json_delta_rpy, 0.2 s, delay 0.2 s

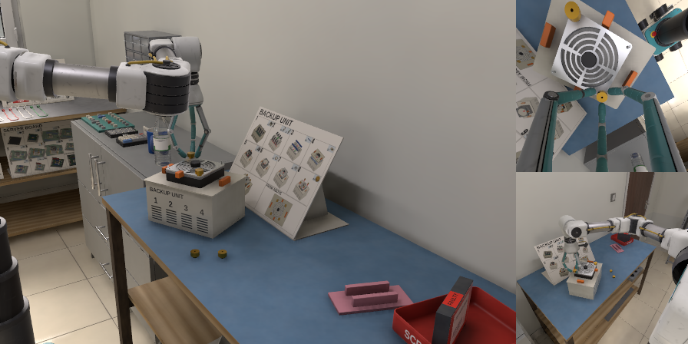R 566 -69 999, 0 0 -100, -42 91 0, 28, tips 0 -21 199, 17 10 200, -18 10 199. Base. Camera -37 -1368 1463, 51 79 -35, 84 -54 1

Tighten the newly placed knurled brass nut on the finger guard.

{"arm": {"position": {"x": 0.0, "y": -0.3, "z": 0.3}, "rotation": {"roll": -0.2, "pitch": -0.1, "yaw": 25.7}}}
